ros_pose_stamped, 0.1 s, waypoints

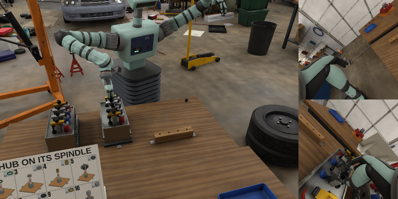R 453 -428 185, 0 0 -100, 91 -41 0, 0, tips 6 30 103, 25 45 104, 5 37 56. L 458 315 536, 0 0 -100, -100 0 0, 81, tips 13 10 103, 18 -89 104, 3 -90 105. Base. Camera 1423 -842 834, -70 48 -53, 57 82 -1
right_pose: {position: {x: 0.4534, y: -0.4282, z: 0.1851}, orientation: {x: 0.841, y: 0.541, z: 0.002, w: 0.000}}
right_gripper: {position: 0.0000}
right_thumb: {thumb_x: 0.0064, thumb_y: 0.0303, thumb_z: 0.1028}
right_index: {index_x: 0.0247, index_y: 0.0455, index_z: 0.1037}
right_middle: {middle_x: 0.0055, middle_y: 0.0367, middle_z: 0.0559}
left_pose: {position: {x: 0.4583, y: 0.3151, z: 0.5365}, orientation: {x: -0.707, y: 0.707, z: 0.000, w: 0.002}}
left_gripper: {position: 0.0806}
left_thumb: {thumb_x: 0.0127, thumb_y: 0.0103, thumb_z: 0.1033}
left_index: {index_x: 0.0178, index_y: -0.0890, index_z: 0.1043}
left_middle: {middle_x: 0.0035, middle_y: -0.0895, middle_z: 0.1052}
base: {forward: 0.0000, left: 0.0000, turn_left: 0.000}

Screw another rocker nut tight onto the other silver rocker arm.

right_pose: {position: {x: 0.4536, y: -0.4272, z: 0.1870}, orientation: {x: 0.850, y: 0.527, z: 0.002, w: 0.000}}
right_thumb: {thumb_x: 0.0194, thumb_y: 0.0478, thumb_z: 0.0959}
right_index: {index_x: 0.0170, index_y: 0.0303, index_z: 0.0960}
right_middle: {middle_x: 0.0055, middle_y: 0.0367, middle_z: 0.0542}
left_pose: {position: {x: 0.4580, y: 0.3162, z: 0.5363}, orientation: {x: -0.707, y: 0.707, z: 0.000, w: 0.001}}
base: {forward: 0.0002, left: 0.0001, turn_left: 0.000}
